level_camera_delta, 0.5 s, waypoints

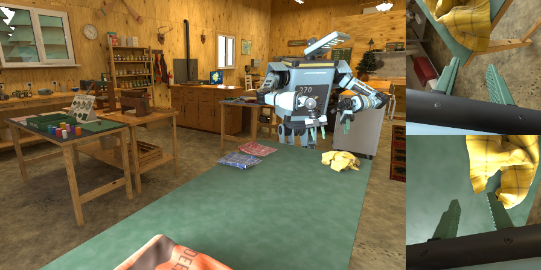R 664 424 1322, 24 97 -9, 90 -26 -34, 42. L 937 437 1506, -20 71 -67, 20 70 68, 42. Base. Camera 1374, 0 29 96, 100 2 0

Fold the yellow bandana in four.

R499500501500500500500 L499500501500500500500 B537523482
